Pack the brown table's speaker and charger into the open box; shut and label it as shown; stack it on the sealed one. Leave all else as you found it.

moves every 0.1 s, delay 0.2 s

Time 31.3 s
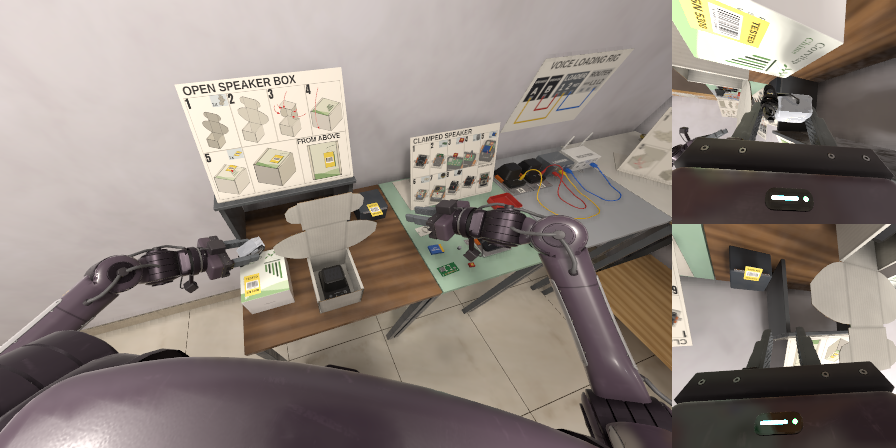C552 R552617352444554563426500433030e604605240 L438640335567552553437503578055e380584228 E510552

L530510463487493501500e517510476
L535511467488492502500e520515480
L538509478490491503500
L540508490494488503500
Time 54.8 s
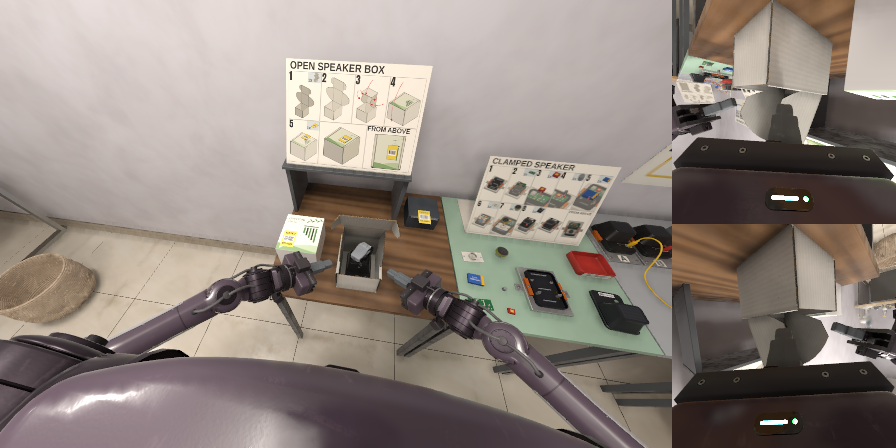C552 R540649324440541569425500434000e610598210 L492649331579541546450500586000e387599249 E510552

L499499499
R500499499500500500500
R500498500500500500540 L500498501500501500540
R502491506499499499540 L501491507500501501540
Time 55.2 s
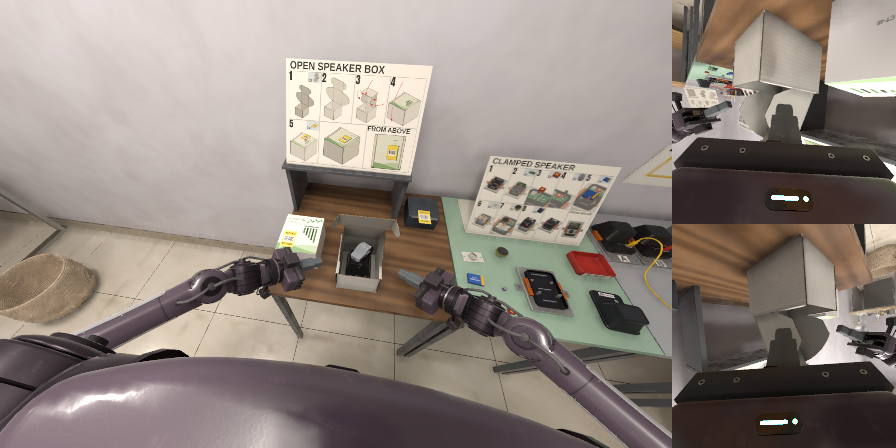C552 R545647322439544566426500432000e615591210 L488647332579544543452500587000e382591251 E510552

R504482514498498498540 L501482514499502503540
R506471524497496497540 L502471523498503504540
R507464531496495496540 L503463531498504505539
R508460533496495495537 L504460533497505505500
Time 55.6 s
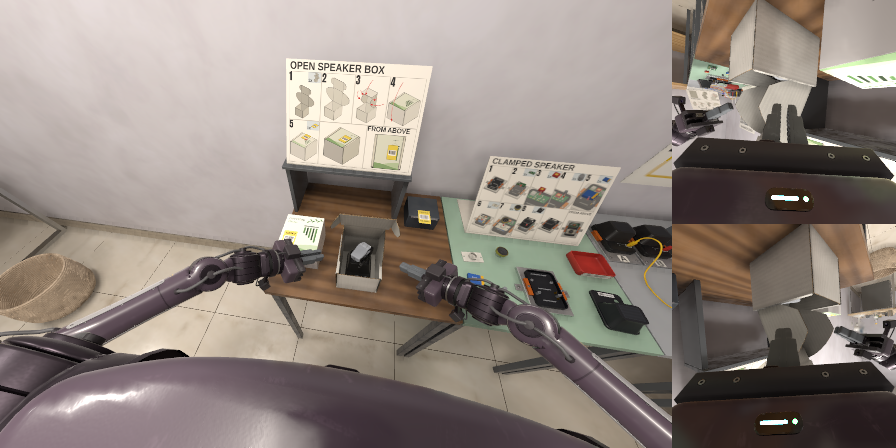C552 R546642327439546564428500431002e616591214 L488642336578547541454500589015e382591254 E510552

R508459532496495496500 L504460533497505505500
R507460531496495496500 L504459531498505506500
R503460530496496496500 L507460529498504506500
R491463525496498497500 L517463521497502504500
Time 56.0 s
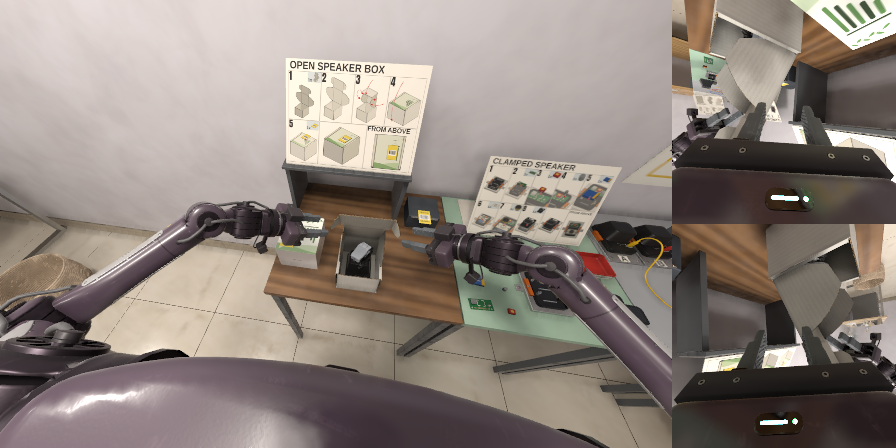C552 R550625341437554556433500425046e618590229 L490625351577554534460500592047e386591269 E510552

R479467518497500497500 L527467510497500503500
R471476506498503498500 L529476497498497502500
R470486493498505499500 L526486484498495501500
R478500475497507500500 L513499470498493501500
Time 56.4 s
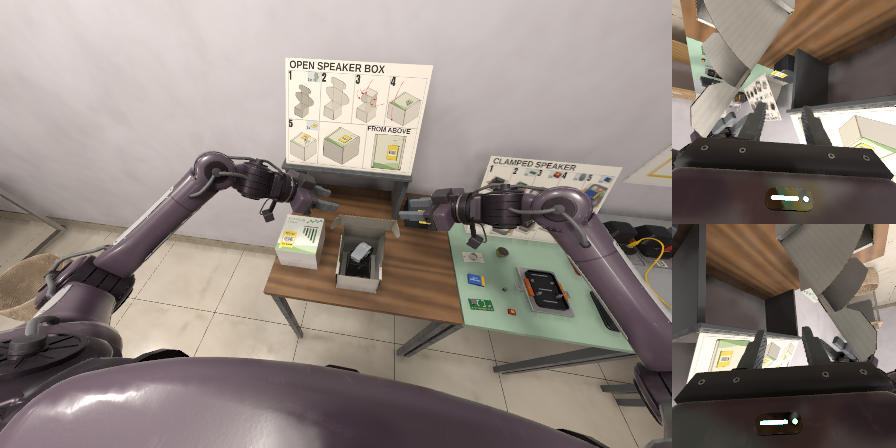C552 R544610351439560552435499424046e615589247 L499610358574560530462501592047e395589285 E510552

R489511462497508500500 L499512461498492502500
R494517457496508499500 L492518457497492502500e481501476
R494518457496508499500 L492519457496492502500
R495521460496509499500 L493521460496491502500
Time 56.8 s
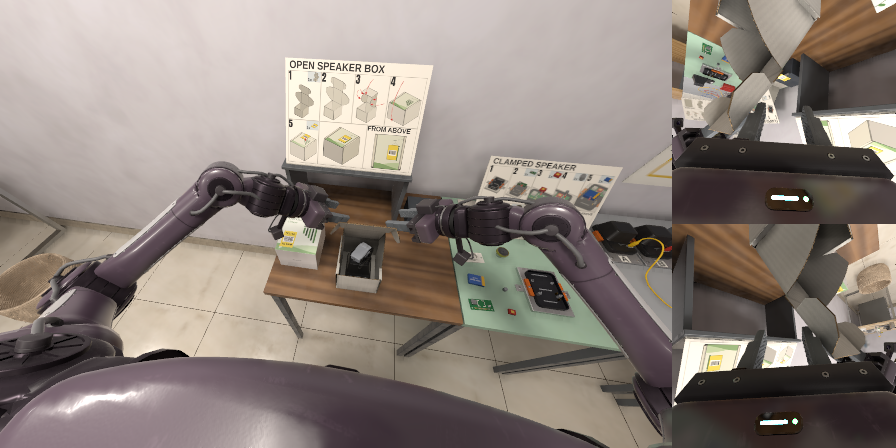C552 R536612340445563555427496432046e615591245 L502612345569563536452503587046e396592284 E510552

R495524463495510499500 L494523463496490502500
R496527467494513499500 L493526468495487503500
R497529471493515499500 L493529472494484503500
R498532474493517499500 L494532475493483504500
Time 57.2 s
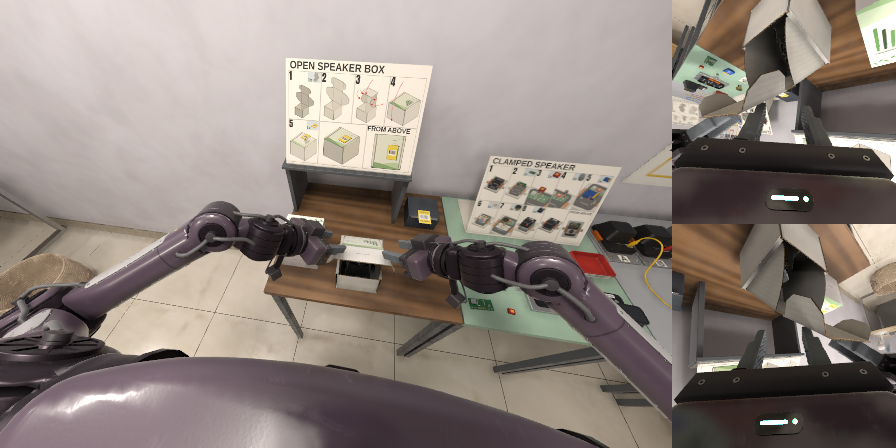C552 R534621324455568558417493444046e618590233 L499621329561567541439507579047e388591274 E510552

R498534476492517499500 L495534477493483504500
R498537480492517498500e489514489 L496537480493483504500
R499540484492517498500 L496540483493483504500
R499543486492517498500 L496543487493483504500
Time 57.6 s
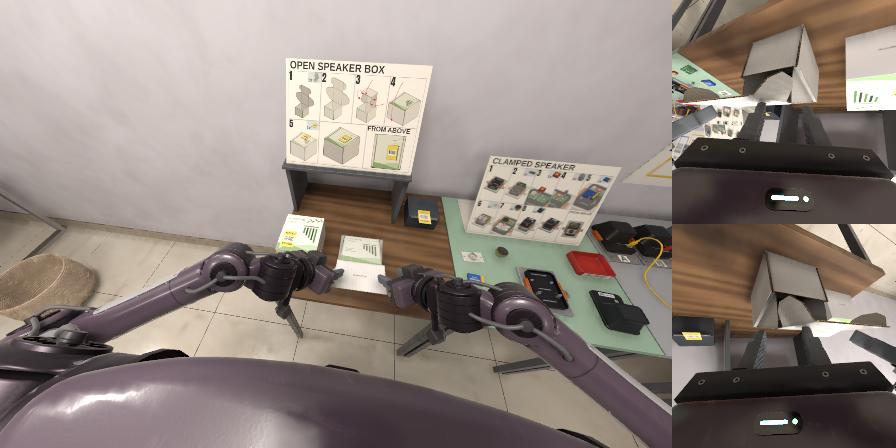C552 R533636313471575559406489468046e615594225 L497636319545575548420510559047e389596266 E510552

R499544489493516498500 L497544490493483504500
R499545494493516498500 L499545495494484504500
R498544500494515499500 L502544499495486502500
R498534504500507502500 L503533503499493497500e507500517
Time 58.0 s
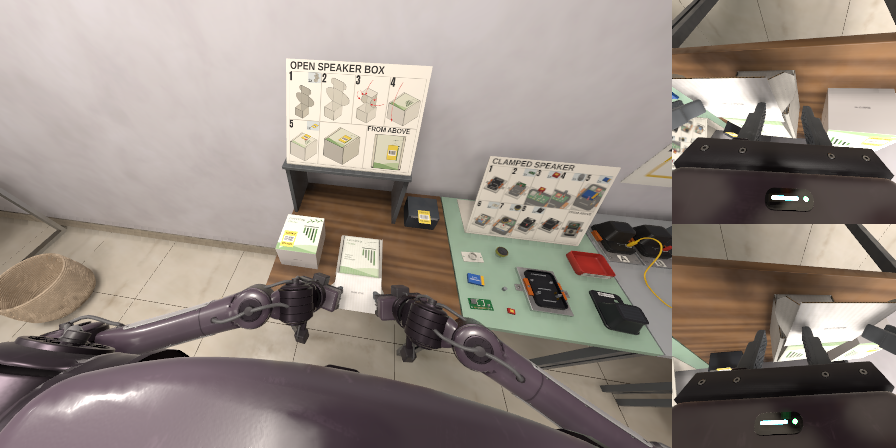C552 R533655308489583555401490494046e610600222 L496655314528583548407510536047e393602263 E510552

R499522506507499505500 L503522504505501493500e496490516
R501513505512493507500 L501513505509506490500e490487509
R501509505514490508500 L501509504510509488500
R500506505513489509500 L502506505510511488500
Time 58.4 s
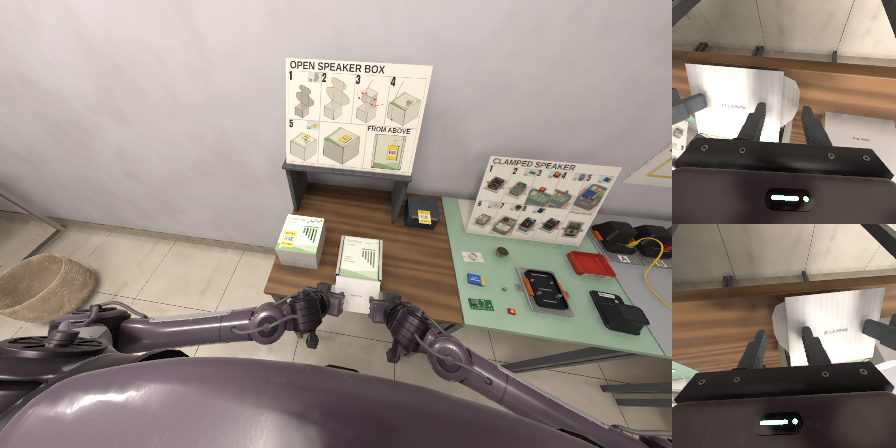C552 R532669310489581558401485501046e608603226 L497669315529581552406515530047e396602269 E510552

R499505506511488510500 L503506505508513488500
R498505507510487510500 L503505506506514488500
R497504507508486510500 L504505505504514488500
R494502505506486509500 L507503503502513489500
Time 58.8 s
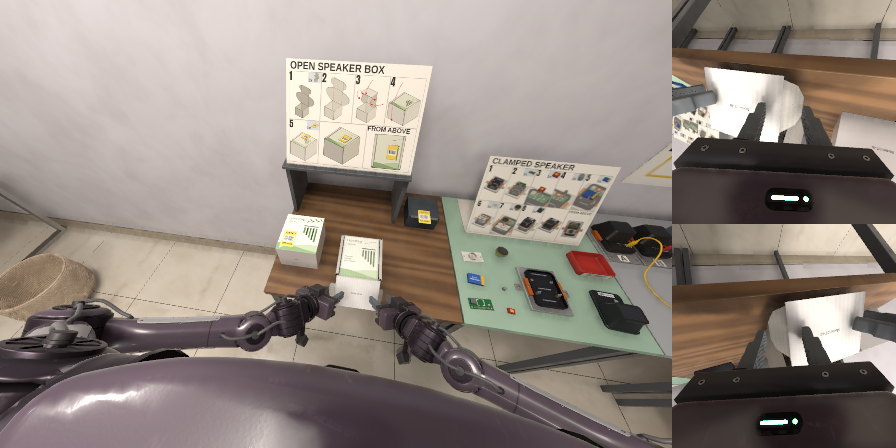C552 R532672313468566568406474481046e613597225 L498672319552566554416526548047e391597270 E510552

R492500503503488508500 L508501501501511492500
R491499501501495504500e499500507 L509499499
R492498500500502499500 L509498497500499501500
L506498497500497502500
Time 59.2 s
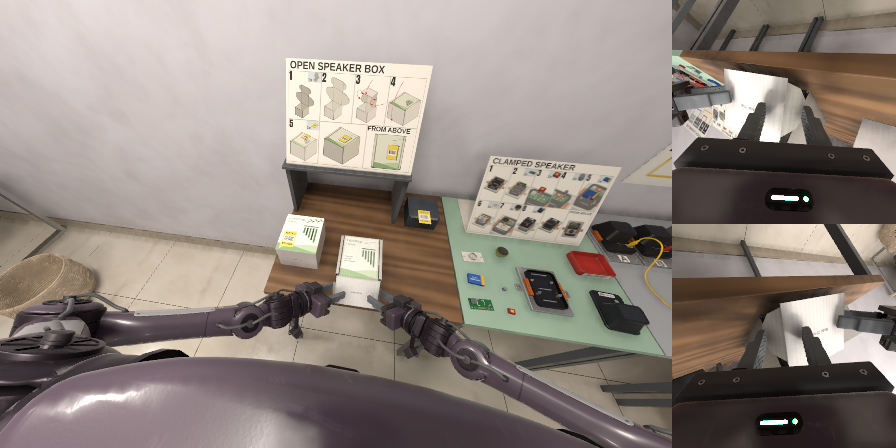C552 R530673315448556565415465462046e615595226 L501673320569556545430535563047e390595271 E510552

R498499498
L500500499500499500497
L500500499500500500496
L500500500500500500509
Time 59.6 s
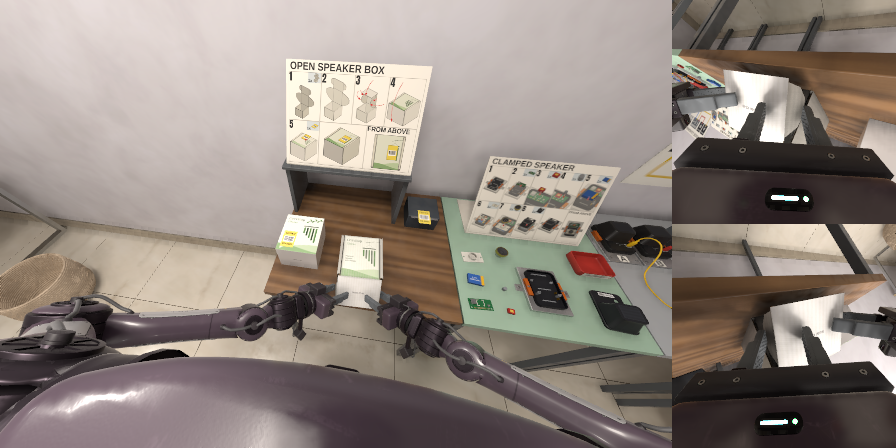C552 R528673315450557566413466464046e614597227 L503673319567557547428534561047e391596271 E510552

hold
hold
hold
L500500499
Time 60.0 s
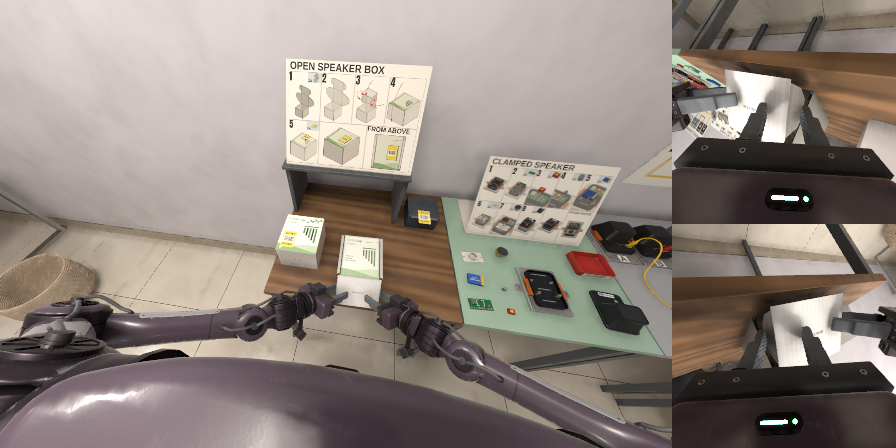C552 R528673315450557566413466464046e614597227 L503673319567557547428535561043e391596271 E510552

hold
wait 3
R499499498 L500499498
hold
hold
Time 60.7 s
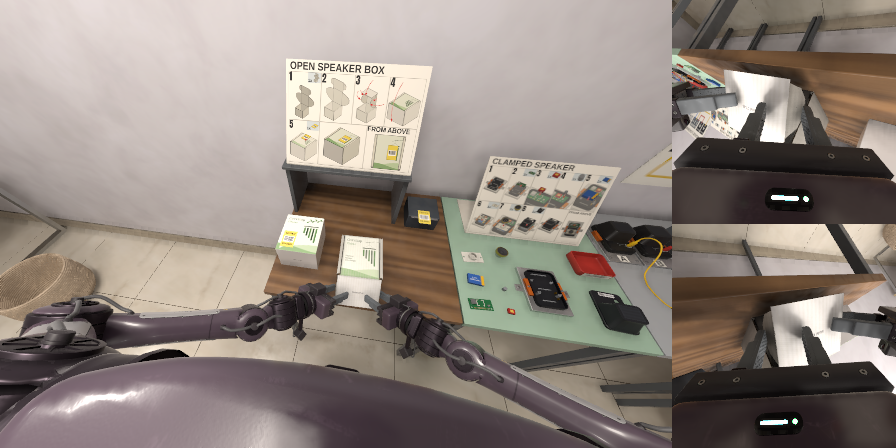C552 R528673315450557566413466464046e614597227 L503673319567557547428535561046e391596271 E510552

L500500499
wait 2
R500500500501500499500 L501501499501500500500
R501501500503500499500 L502501499503499500500
R502502500503500499500 L503502499503498501500
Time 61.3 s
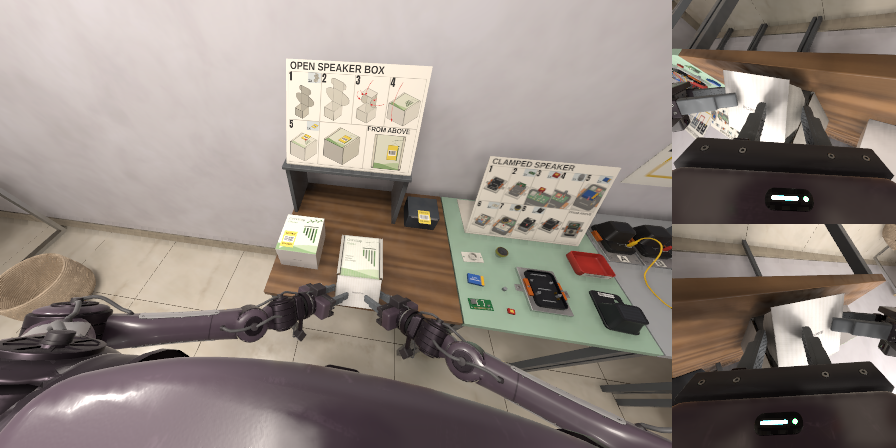C552 R528673315451557566413466464046e614597227 L503673319567557547428534561046e391596271 E510552

R503502501503500499500 L503502500503498501500
R502501502 L502501502502499500500
R501500502 L501501503
R499499503 L502500503
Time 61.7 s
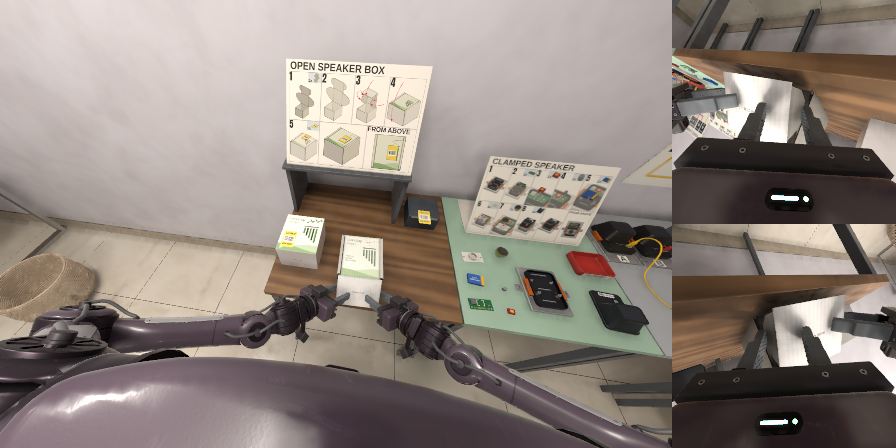C552 R529674316451555568413469463046e613597227 L504674319566555551427531561046e393599270 E510552

R497499502 L503499502
R496499501 L504499501500499500500
R496499500500501499500 L504499500500499501500
R497500500 L504499499
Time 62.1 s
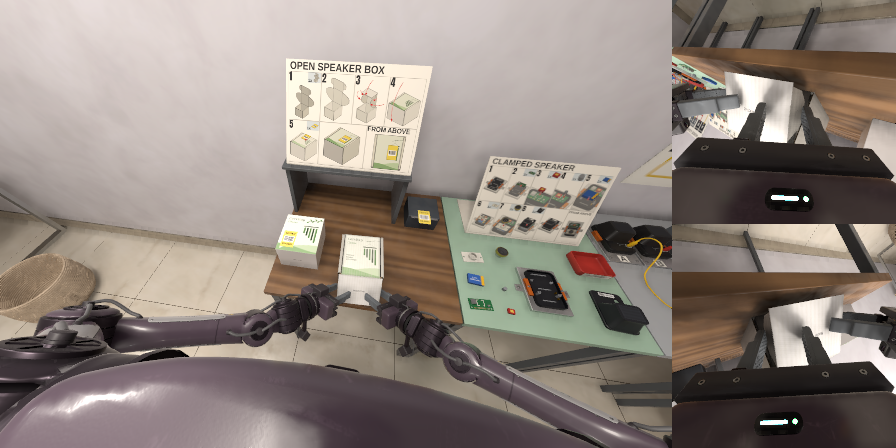C552 R528674317452555568413469463046e613598227 L505674320566555552427532560046e393599270 E510552

R498500500
L500500500
R502499500 L499500501
R503499500500499501500 L497500502
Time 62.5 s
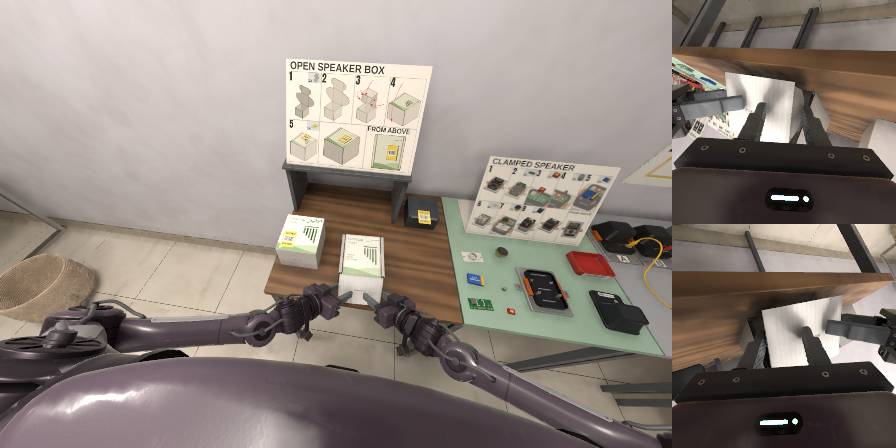C552 R527674317453555569412470464046e612599227 L506674320565555552426531560046e394600270 E510552

R503499500 L496500502500501499500
R503500500500499500500 L497500501
R502500501 L497500501
R501500501 L498500502
